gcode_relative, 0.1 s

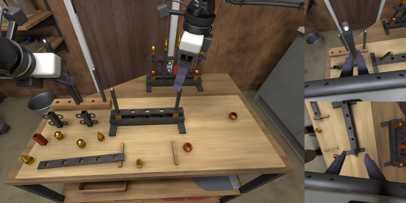R 520 -114 243, 8 8 -99, 93 -36 5, 62. L 525 249 251, 64 0 -77, -1 -100 0, 11. Base. Head -3 46. Camera 150 -4 530, 69 -4 -72, -5 -100 0

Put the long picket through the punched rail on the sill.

T1 G91 G1 X-2.0 Y-23.6 Z3.1 A0.9 B-0.6 C-3.8 S61.9
T2 G91 G1 X-6.2 Y-23.4 Z0.7 A0.0 B0.0 C0.0 S0.0
